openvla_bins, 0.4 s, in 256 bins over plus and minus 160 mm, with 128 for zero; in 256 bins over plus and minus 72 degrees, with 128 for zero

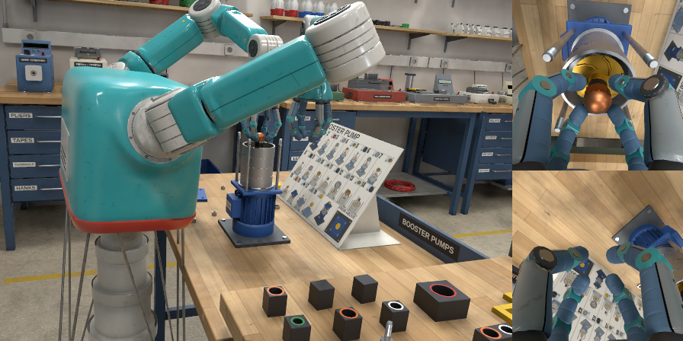R 113 -78 998, -8 96 27, -34 -28 90, 28, tips 0 -21 123, 21 0 123, 0 21 123, -20 0 123. L 9 -89 1165, -7 96 27, 37 -23 90, 34, tips 0 23 123, 24 0 123, 0 -24 123, -23 0 123. Base. Camera 498, 7 -96 -27

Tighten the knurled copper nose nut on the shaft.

128 128 128 128 128 128 57 128 128 128 128 128 128 128 128 128 128 128 128 128 129 128 128 127 128 11 128 118 128 119 128 128 128 137 128 137 128 128 128 128 128
